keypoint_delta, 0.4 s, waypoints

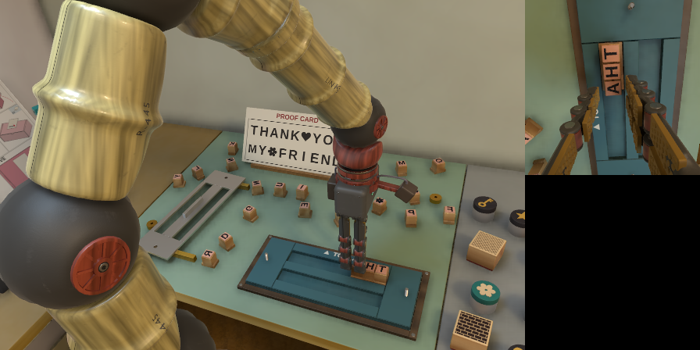R 104 612 593, 0 100 0, -43 0 -90, 33. Base. Camera 675, -7 57 82, 99 11 0

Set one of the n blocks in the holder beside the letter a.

R414477631518500487485500512 B500500500
